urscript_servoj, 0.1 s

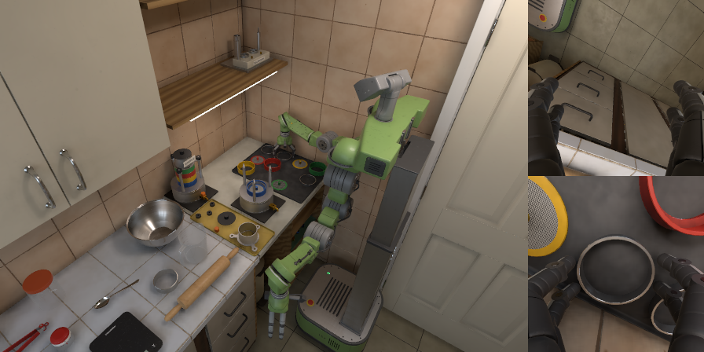R joints 11 32 34 32 138 122 92, 635 -301 26, -1 0 -100, 82 57 0, 93, tips 18 -54 147, 18 55 147, -18 54 147, -18 -55 147. L joints 91 -6 72 51 109 160 -44, 77 637 100, 0 0 -100, -45 89 0, 126, tips 18 74 147, 18 -74 147, -18 -74 147, -18 74 147. Torso joints 751. Base. Camera -210 1144 1221, 44 -64 -63, -82 -57 0
servoj([0.1861, 0.5557, 0.6013, 0.5621, 2.4040, 2.1373, 1.6107]) # right
rq_move(67) # right
set_thumb([0.018, -0.054, 0.147]) # right
set_index([0.018, 0.055, 0.147]) # right
set_middle([-0.018, 0.054, 0.147]) # right
set_ring([-0.018, -0.055, 0.147]) # right
servoj([1.5804, -0.1026, 1.2623, 0.8836, 1.9051, 2.7968, -0.7743]) # left
rq_move(0) # left
set_thumb([0.018, 0.074, 0.147]) # left
set_index([0.018, -0.074, 0.147]) # left
set_middle([-0.018, -0.074, 0.147]) # left
set_ring([-0.018, 0.074, 0.147]) # left
set_torso([0.751])
set_base([0.000, 0.000, 0.0000])

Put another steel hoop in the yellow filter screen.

servoj([0.1856, 0.5579, 0.5866, 0.5655, 2.4137, 2.1200, 1.6207]) # right
rq_move(87) # right
set_thumb([0.018, -0.048, 0.147]) # right
set_index([0.018, 0.051, 0.147]) # right
set_middle([-0.018, 0.050, 0.147]) # right
set_ring([-0.018, -0.050, 0.147]) # right
set_base([0.000, 0.000, -0.0002])
